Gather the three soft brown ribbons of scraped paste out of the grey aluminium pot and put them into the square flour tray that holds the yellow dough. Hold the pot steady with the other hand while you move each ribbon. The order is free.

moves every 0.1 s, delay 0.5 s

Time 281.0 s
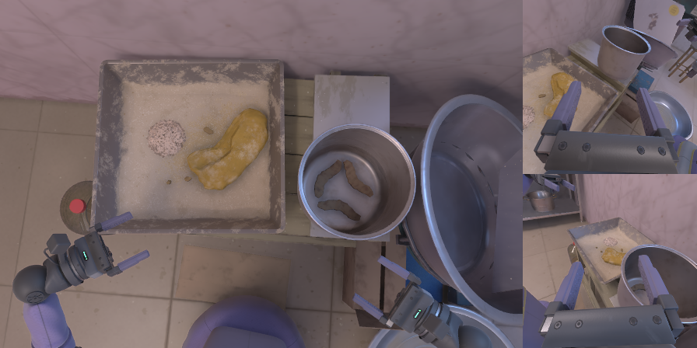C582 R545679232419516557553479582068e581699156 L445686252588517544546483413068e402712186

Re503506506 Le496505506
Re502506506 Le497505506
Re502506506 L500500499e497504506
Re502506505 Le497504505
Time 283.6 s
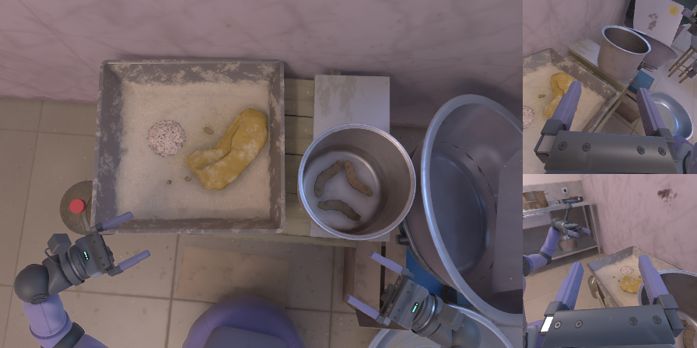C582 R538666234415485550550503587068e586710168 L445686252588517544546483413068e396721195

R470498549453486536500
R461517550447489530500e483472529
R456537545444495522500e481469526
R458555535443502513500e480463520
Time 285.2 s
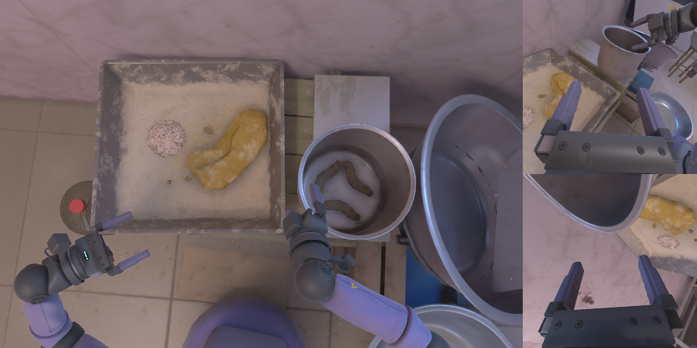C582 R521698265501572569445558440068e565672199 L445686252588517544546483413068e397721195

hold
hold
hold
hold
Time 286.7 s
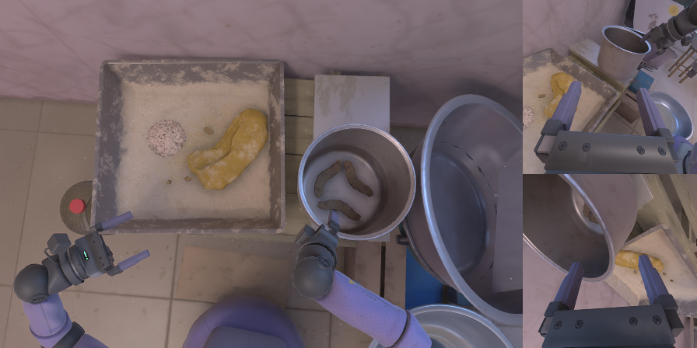C582 R530705253521589541442545432068e563668198 L445686252588517544546483413068e397721195

R502506502
R501501500500500500500
hold
R500499498500500500473
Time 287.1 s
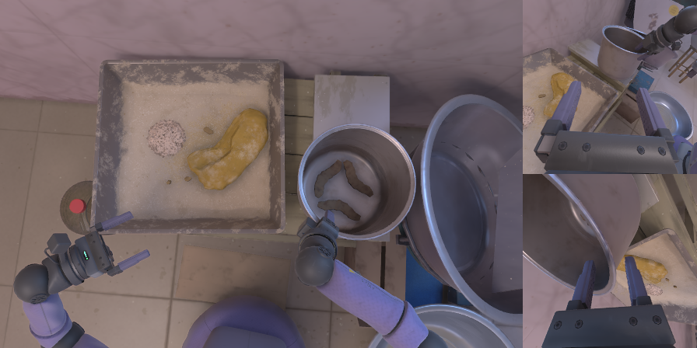C582 R532714257521589541442545432036e564672200 L445686252588517544546483413068e397721195

hold
hold
R501500499
hold
R501499499500500500495
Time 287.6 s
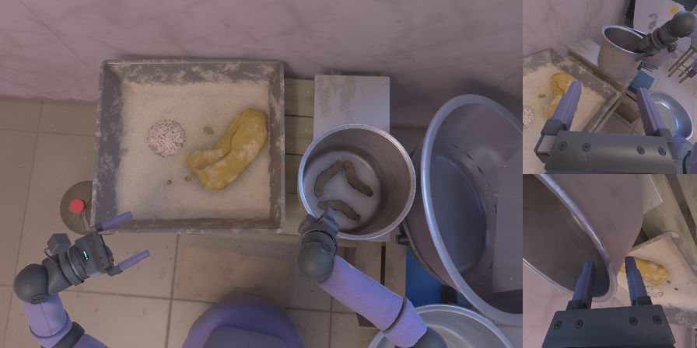C582 R532716258521589541443546432036e564674201 L445686252588517544546483413068e397721195

hold
hold
R501499499501500499504
hold
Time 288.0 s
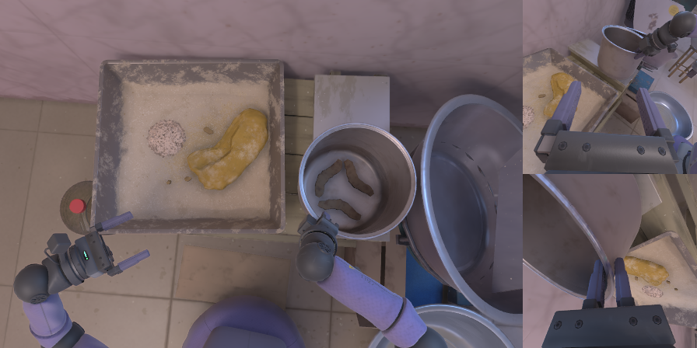C582 R532716258521589541443545432011e564674201 L445686252588517544546483413068e397721195

hold
hold
hold
hold
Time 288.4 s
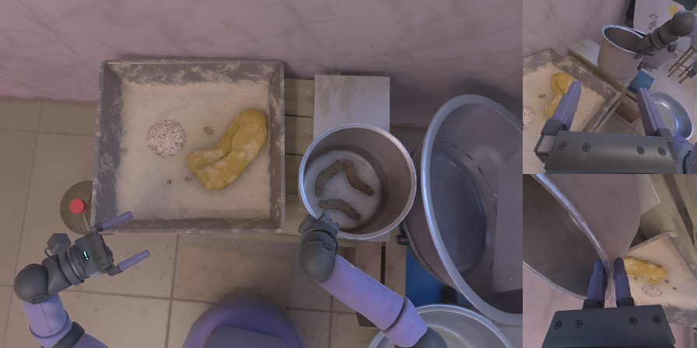C582 R532716258520589540442544431011e564674201 L445686252588517544546483413068e397721195

R499499492505501497500
R496499484508501495500
R494499483508500493500
R493500485508500493500e494493501
R493501487508500493500
R493501487508500493500
R492501487508500493500
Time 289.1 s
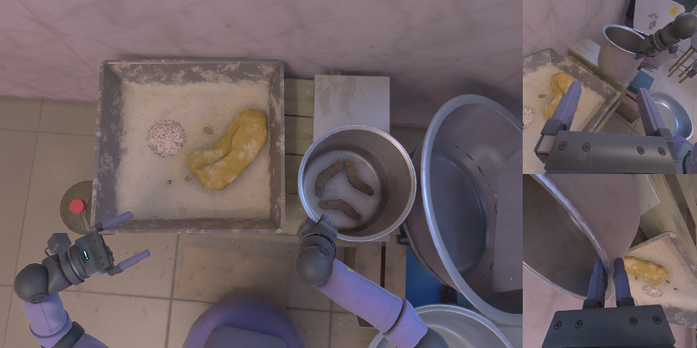C582 R532716256522587543443548433011e565674200 L445686252588517544546483413068e397721195

R493501487508500493500
R493502488508500493500
R493503489508500493500
R493503489508500493492
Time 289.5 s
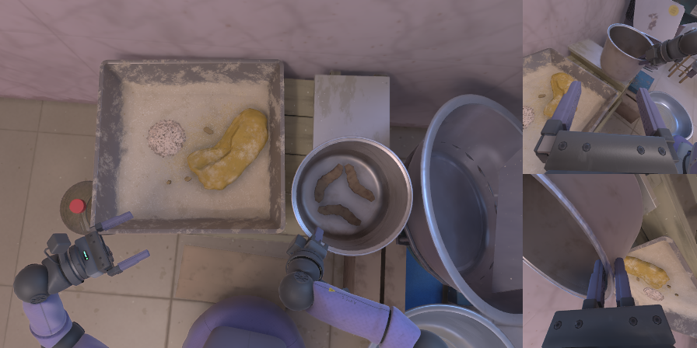C582 R528717250530580552448560439011e564671199 L445686252588517544546483413068e397721195

R493504490508499493500
R493505491509499493500
R494505491509500494500e476496509
R495505492508500494500e476495508
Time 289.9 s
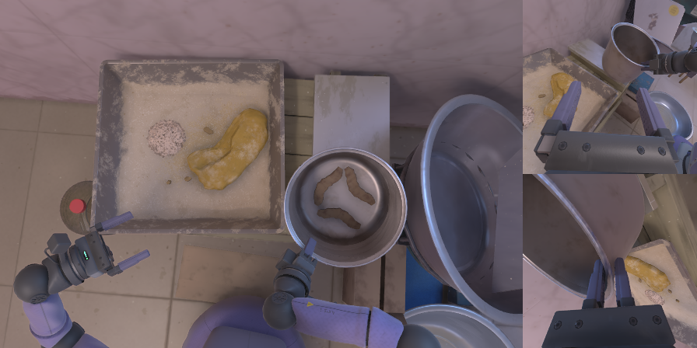C582 R524719244538569561454572447012e558669203 L445686252588517544546483413068e397721195

R496503493506500494504e477498507
R498501495504500496500e484499504
Re493501502
R501498499502500498500
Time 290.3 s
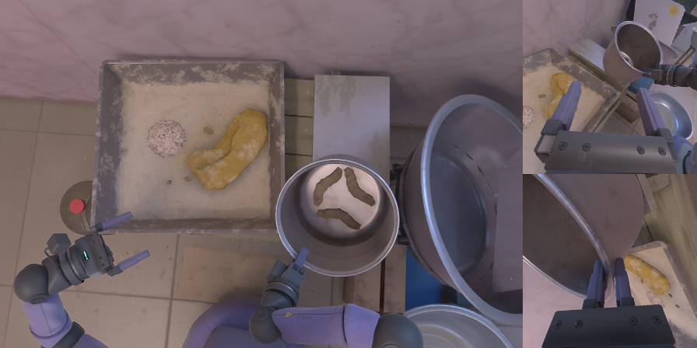C582 R521722240543559568461580455011e550668207 L445686252588517544546483413068e397721195

hold
hold
hold
hold
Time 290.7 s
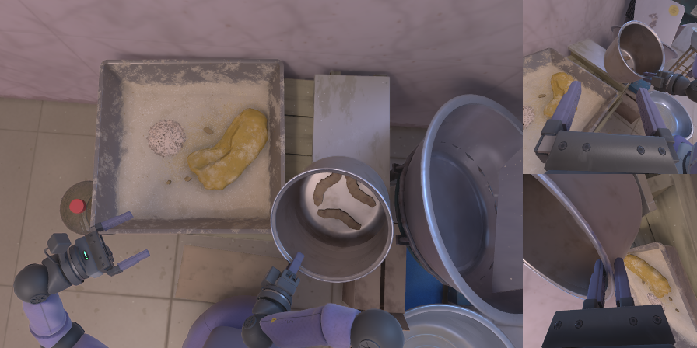C582 R520724239546554571464584459011e545667208 L445686252588517544546483413068e397721195

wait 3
L501499499501500500500
L501498501503500501500
L503497505507499503500
L505497510513498505500
R501497499 L506495514519497507500
L508493518524496509500e504500511
L510491521529495512500e506500514
